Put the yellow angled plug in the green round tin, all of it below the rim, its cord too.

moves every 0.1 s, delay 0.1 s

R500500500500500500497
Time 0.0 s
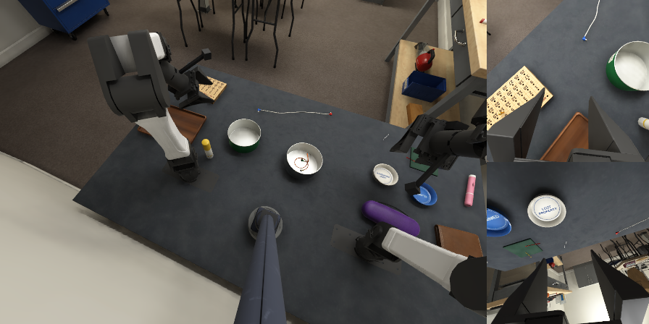C564 R617629319515587548411490545075 L467629385554581524514519403075

R493499501501499500500
R482498502502498499493
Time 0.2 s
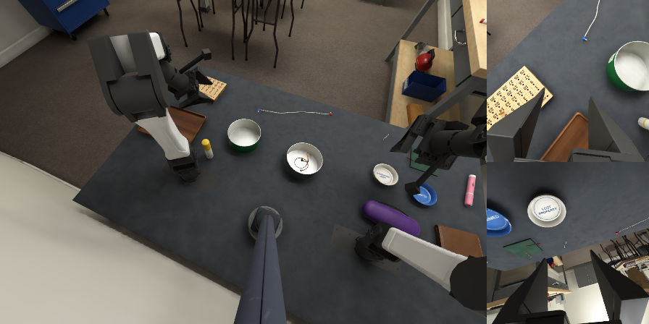C564 R616629319515587548411490545072 L467629385554581524514519403075

R467497504503498497500
R453495506504497496491
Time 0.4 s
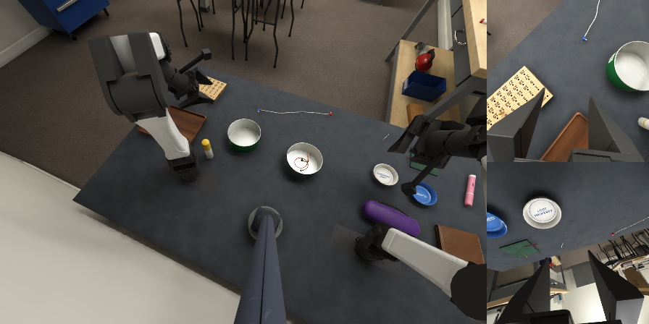C564 R612628319514586549410490543066 L467629385554581524514519403075

R444495507505496495500
R440496507506495495493
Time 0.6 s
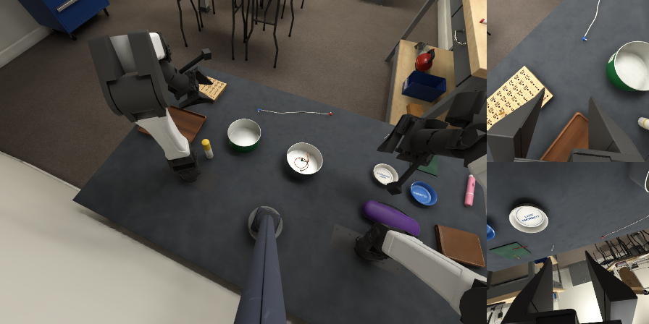C564 R603627321515584552409491540057 L467629385554581524514519403075

R440499507506496495500
R440501507507496495490
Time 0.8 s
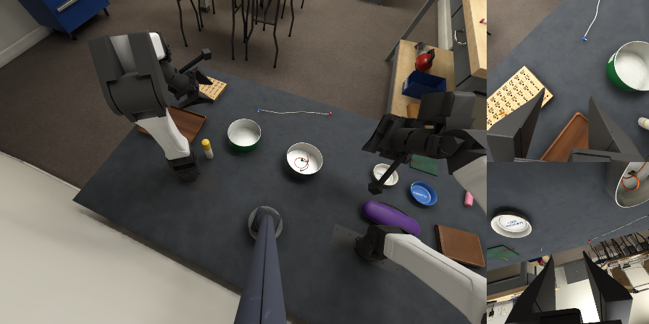C564 R591627322515582556407493536050 L467629385554581524514519403075

R440504508507496495500
R440507508507495494493
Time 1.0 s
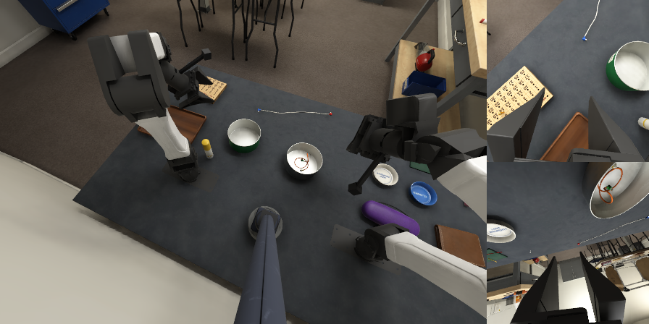C564 R580627323516579560406494533040 L467629385554581524514519403075

R442510508507494494500
R445511508507494495497
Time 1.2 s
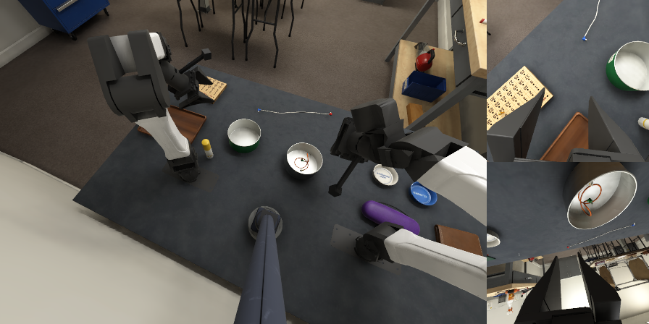C564 R569629324517575564404497529033 L467629385554581524514519403075

R456510507506496496500
R467508505505497497500
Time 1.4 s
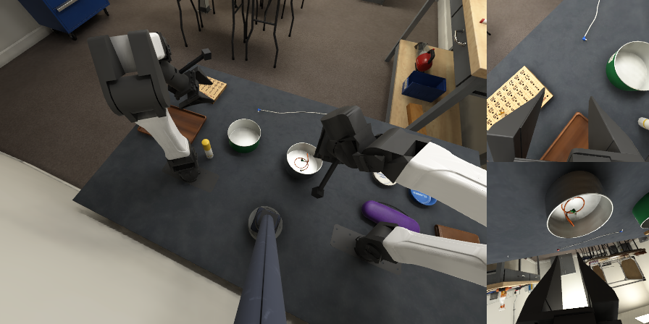C564 R559631326516572567403499525030 L467629385554581524514519403075

R480505503
R490502502502499499500
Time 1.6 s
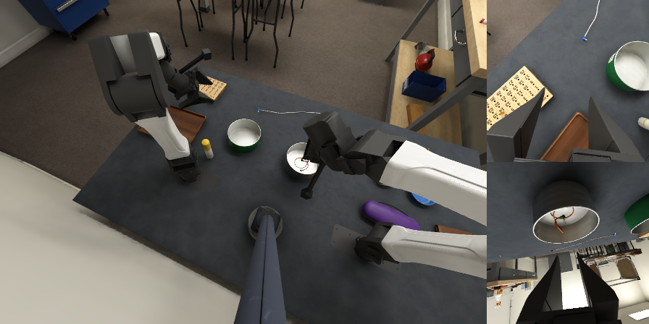C564 R553632326516570569403500523030 L467629385554581524514519403075

hold
hold
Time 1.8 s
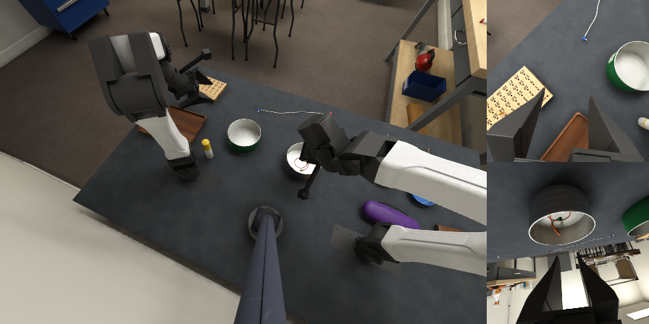C564 R552633326516570570402500522030 L467629385554581524514519403075

R500501503
R504507508
R509515512
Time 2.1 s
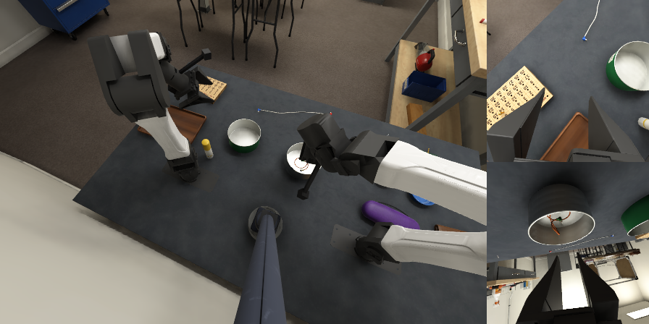C564 R552633326516570570402500522030 L467629385554581524514519403075

R510520513
R508522512
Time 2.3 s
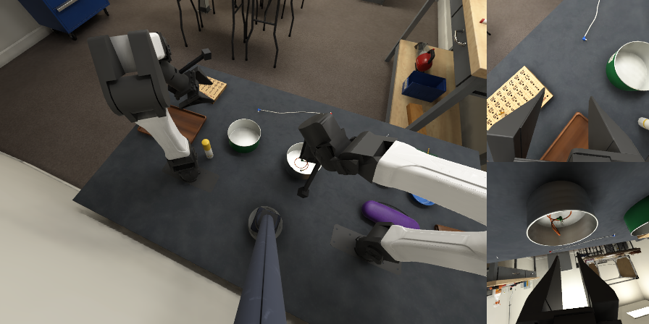C564 R553635328517569570403500523030 L467629385554581524514519403075

R505523510
R503523508
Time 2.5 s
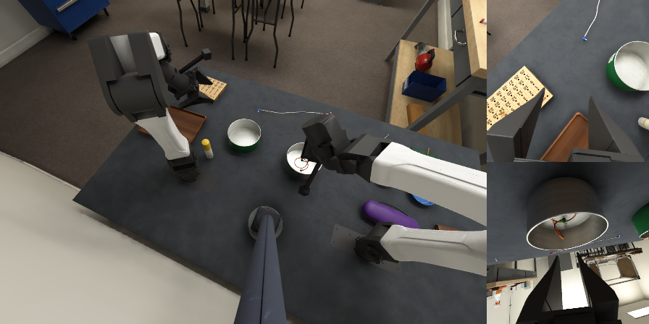C564 R555639331517569570403500523030 L467629385554581524514519403075

R501521506
R499518504
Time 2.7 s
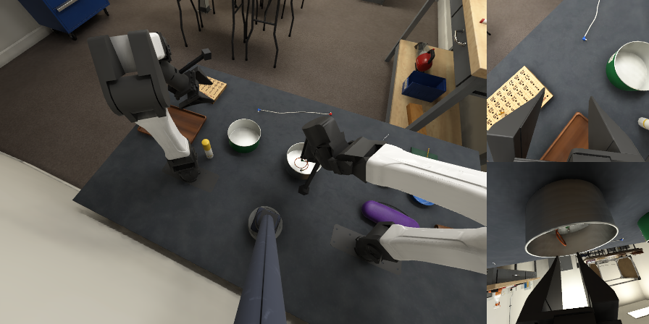C564 R556643332517569570403500523030 L467629385554581524514519403075

R499512502
hold
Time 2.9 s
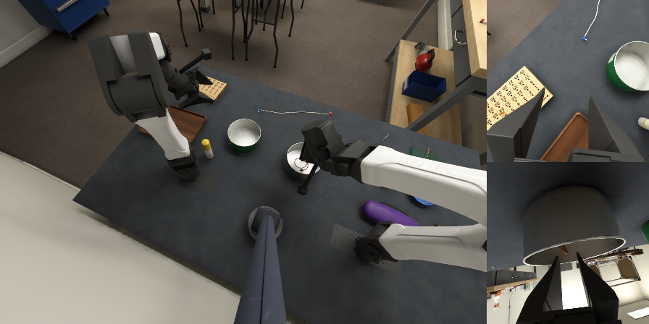C564 R556647333517569570403500523030 L467629385554581524514519403075

hold
R499501501500500500470
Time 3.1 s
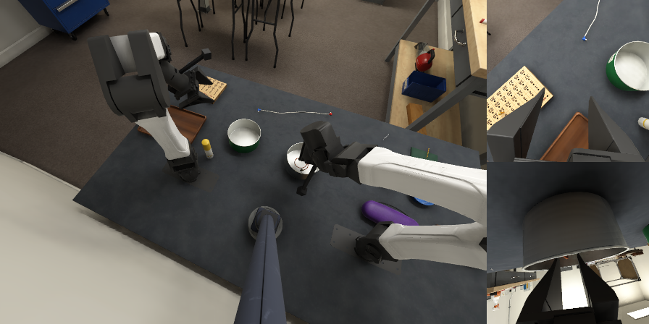C564 R556648333517569570403500523030 L467629385554581524514519403075

hold
hold
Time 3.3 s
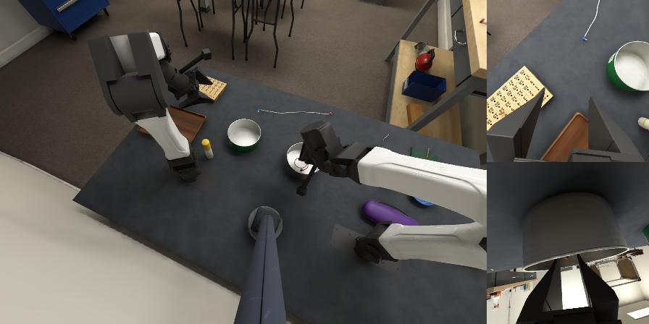C564 R556648333517569570403500523022 L467629385554581524514519403075

hold
hold
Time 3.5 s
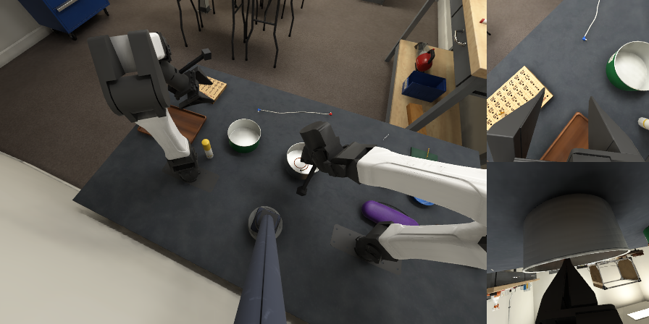C564 R556648333517569570403501523000 L467629385554581524514519403075

hold
R499488501
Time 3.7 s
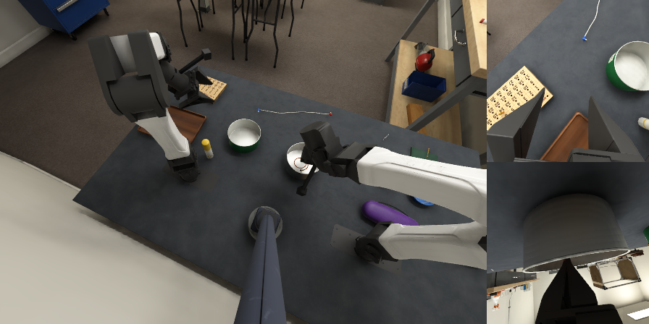C564 R556648333517569570403501523000 L467629385554581524514519403075

R499475501
R499460501501499501500
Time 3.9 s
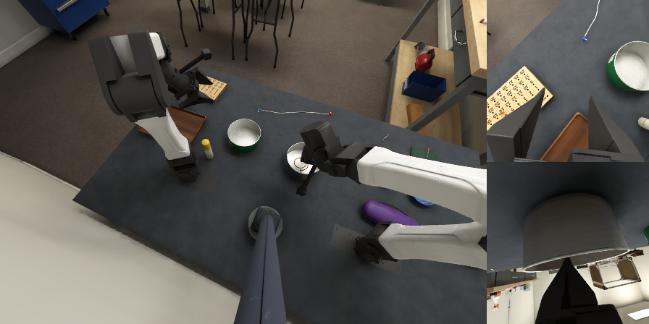C564 R556647333517569570403501523000 L467629385554581524514519403075

R499452501
R498443501501498500500
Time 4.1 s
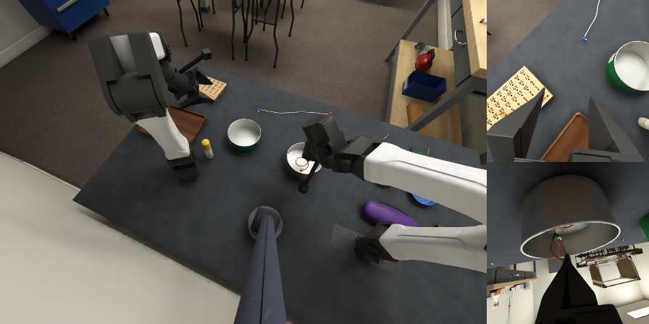C564 R556641333516569571403500523000 L467629385554581524514519403075

R497439501502497499500
R497436501502496499500
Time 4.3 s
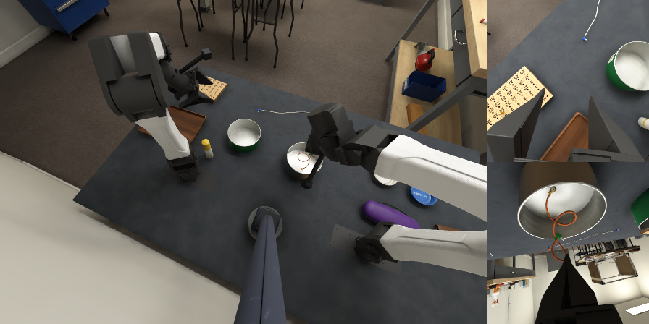C564 R555631334515568571402499522000 L467629385554581524514519403075

R497435501502496499500
R497435501502496499500
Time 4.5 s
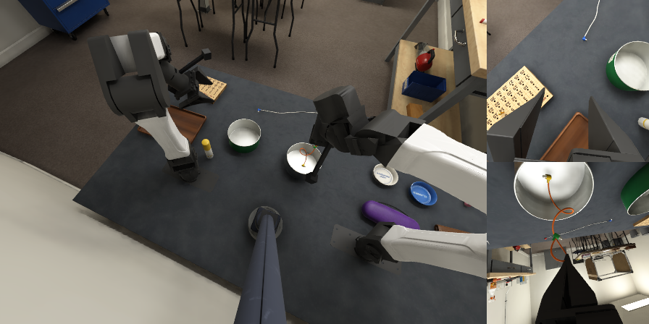C564 R554619334514567573402499519000 L467629385554581524514519403075

R496437502502495499500
R490440505502493499500
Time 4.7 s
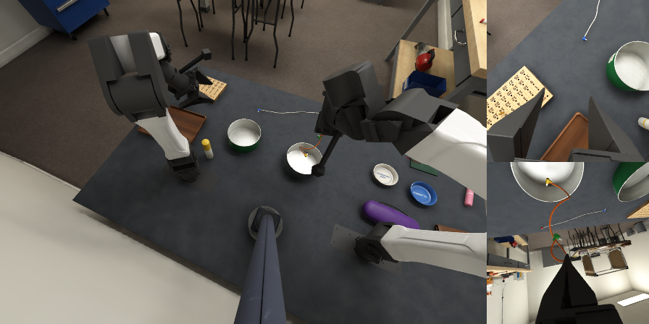C564 R554606335512566574401499517000 L467629385554581524514519403075

R481445509501490499500
R469458514501486499500
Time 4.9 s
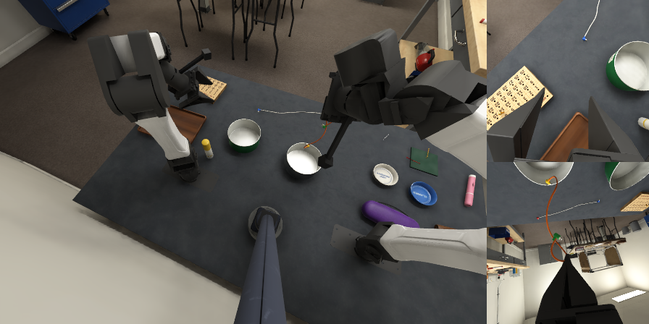C564 R552595335509565576401499513000 L467629385554581524514519403075

R459472518500483499500
R451486522500481499500
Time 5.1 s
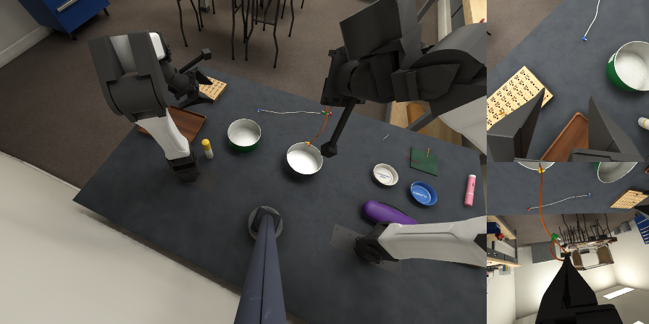C564 R547585338503564577400499505000 L467629385554581524514519403075

R446496524500480499500
R445501525500479500500
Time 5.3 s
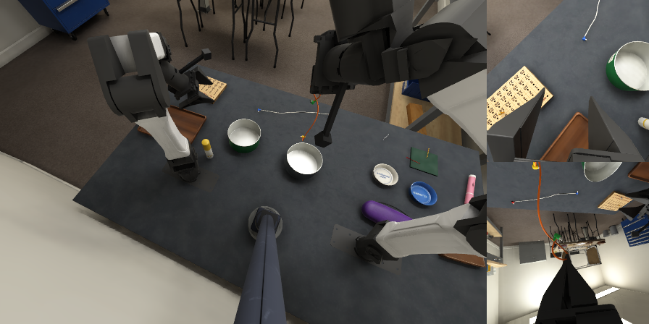C564 R538582342495564577400500494000 L467629385554581524514519403075

R445502526500479500500
R448502524501480500500
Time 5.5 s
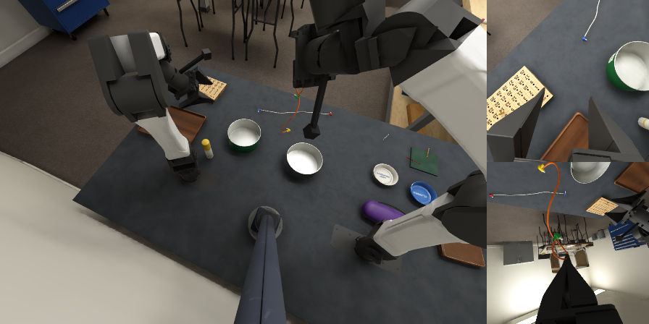C564 R528582346485564575402500481000 L467629385554581524514519403075

R452502522501482500500
R460502519501485501500
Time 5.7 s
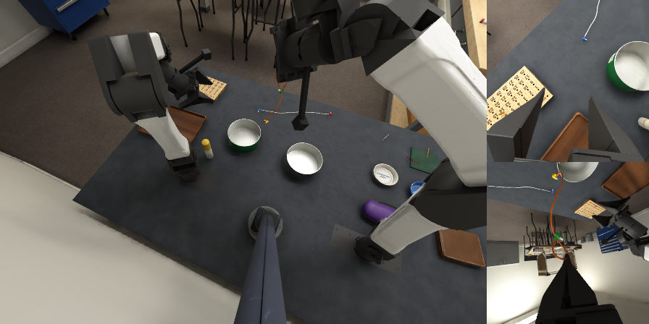C564 R519583350476565573405500469000 L467629385554581524514519403075

R467502516500488501500
R475502511500491500500
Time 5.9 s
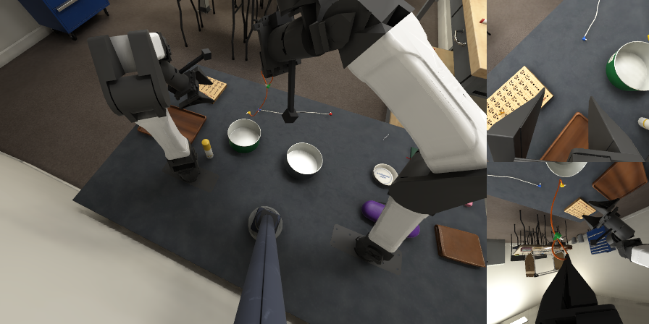C564 R511583354469564570409500459000 L467629385554581524514519403075

R482502507500493500500
hold
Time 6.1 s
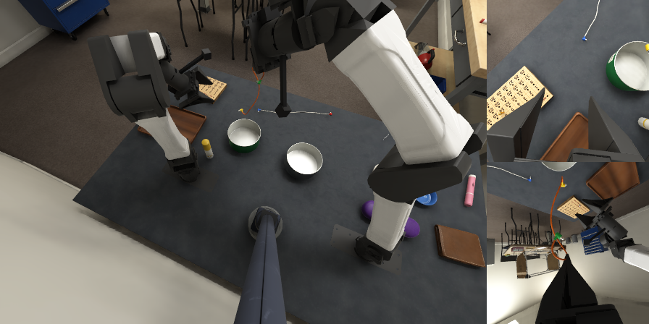C564 R506584356465564568411500454000 L467629385554581524514519403075

R495500502
hold
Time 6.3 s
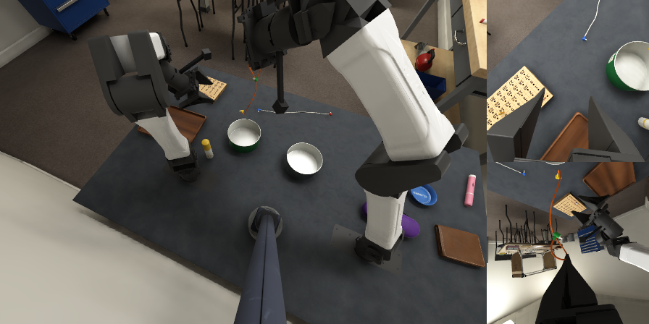C564 R504584357463564567413500451000 L467629385554581524514519403075

hold
hold
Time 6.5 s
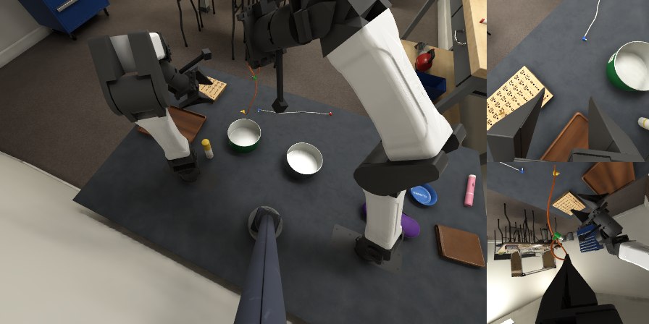C564 R504583357462564567413500451000 L467629385554581524514519403075

hold
hold
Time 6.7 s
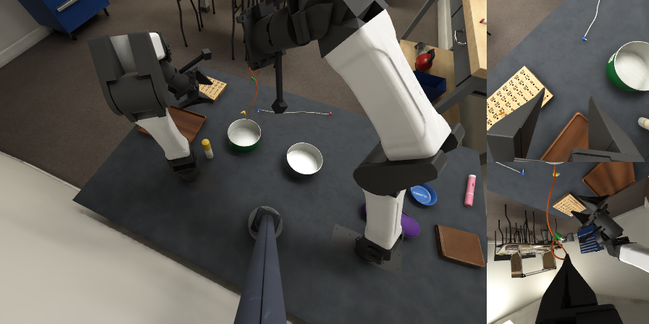C564 R504583357462563568413499451000 L467629385554581524514519403075

hold
R499513502499499499500
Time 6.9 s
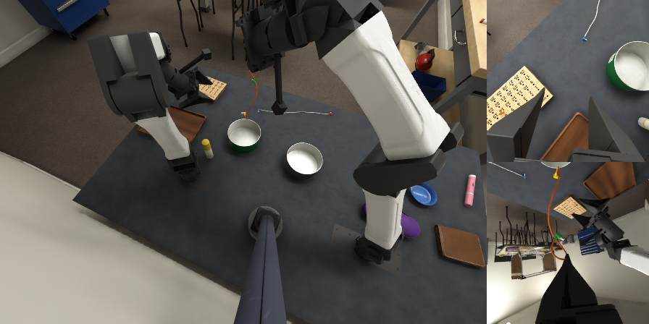C564 R504583357462563567413500451000 L467629385554581524514519403075

R499525504
R500537504498499498500
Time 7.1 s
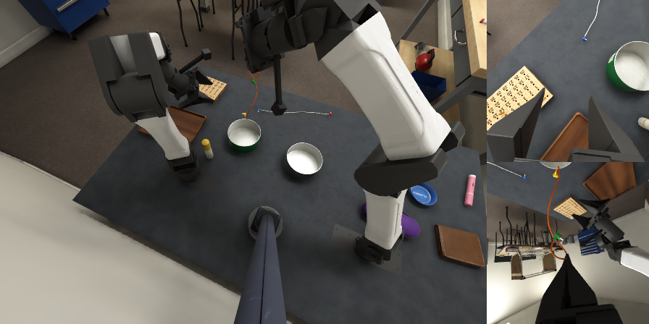C564 R503585358462564567413500451000 L467629385554581524514519403075

R501544504498500498500
R502549503497500498500
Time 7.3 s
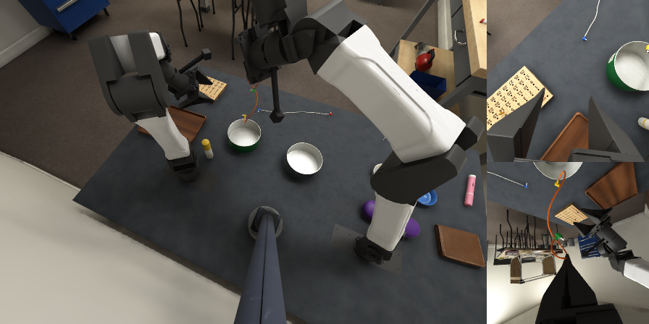C564 R503591359462564567413500451000 L467629385554581524514519403075

R502550501
R502549500498500499500
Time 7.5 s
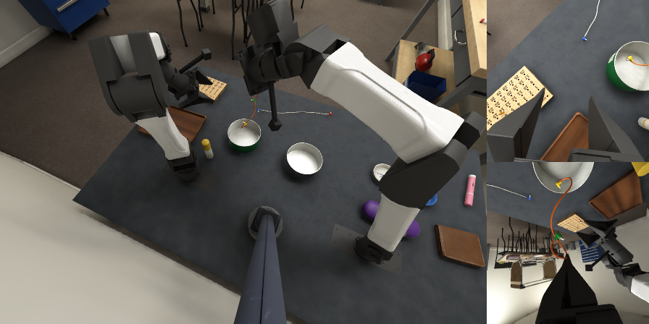C564 R503600360463565566413500452000 L467629385554581524514519403075

R501546500499500500500
R500545501499500500500
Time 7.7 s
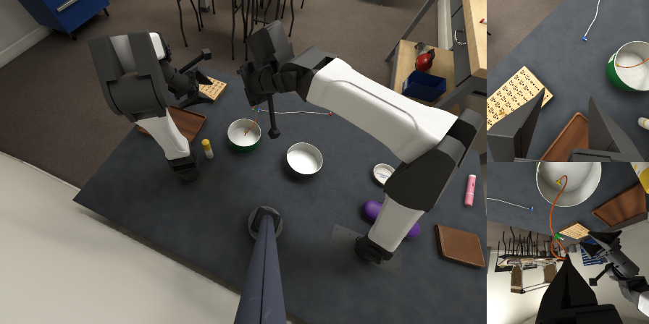C564 R504610360464567565412500452000 L467629385554581524514519403075

R499544501499500500500
R498543501
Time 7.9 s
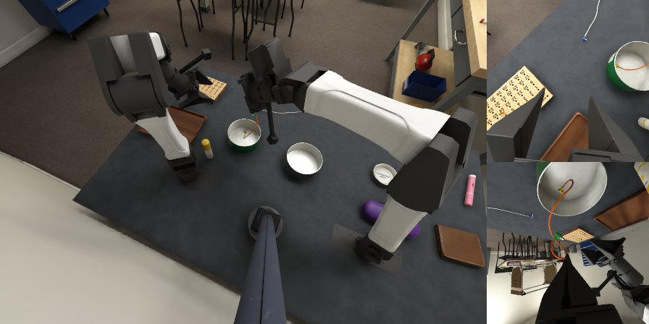C564 R504619360465568564412500452000 L467629385554581524514519403075

R498541501
R499537500499500500500
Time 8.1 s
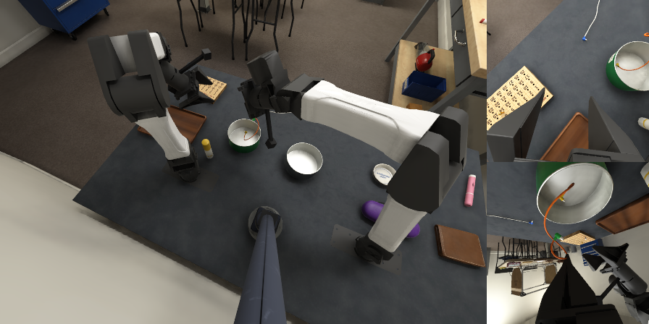C564 R504627360465568564412501452000 L467629385554581524514519403075

R500532500
R499527500
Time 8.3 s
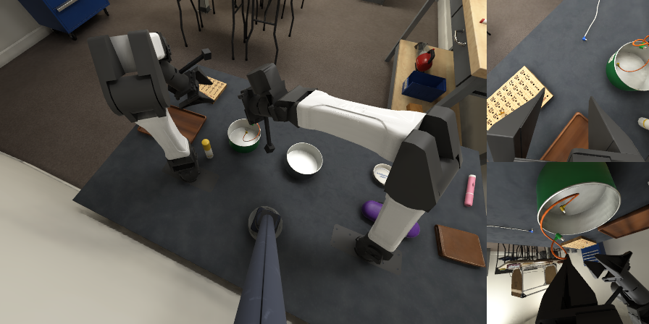C564 R504634360466569564412501452000 L467629385554581524514519403075

R499525500
R499523500
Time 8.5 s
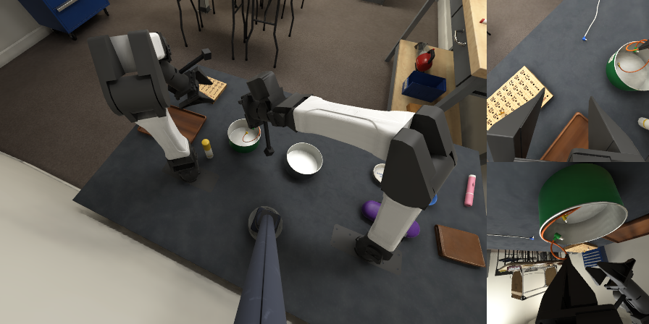C564 R504639360466569564412501452000 L467629385554581524514519403075

R499520500
R499513500
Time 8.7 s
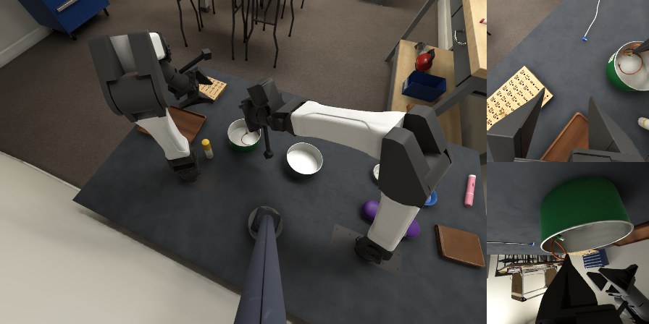C564 R504643360466569564412501452000 L467629385554581524514519403075

hold
R498502501
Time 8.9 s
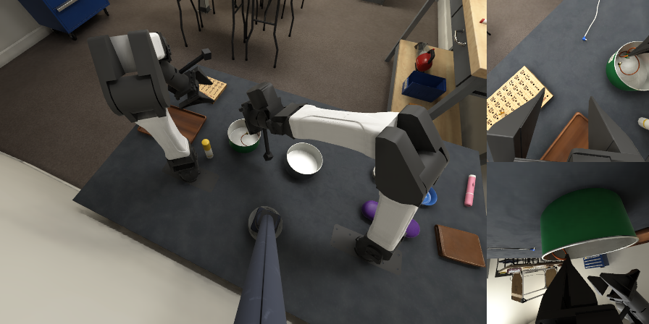C564 R504646360466569564412501452000 L467629385554581524514519403075

hold
hold
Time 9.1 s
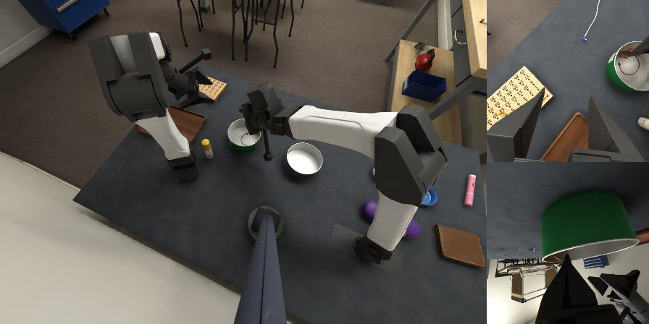C564 R504646360466569564412501452000 L467629385554581524514519403075

R498499501500500501500
R498500501500500501518
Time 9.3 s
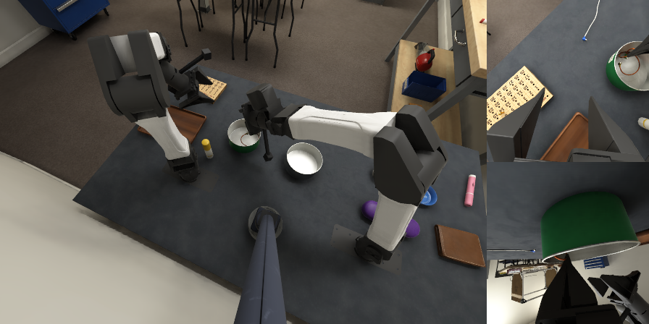C564 R504647360466569564412501452000 L467629385554581524514519403075

hold
R499500500
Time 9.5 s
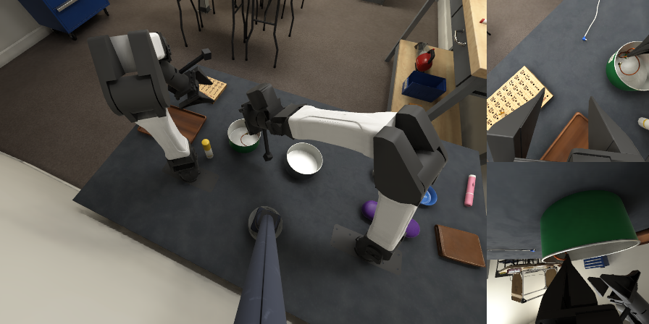C564 R504646360466569564412501452004 L467629385554581524514519403075

hold
R499497499
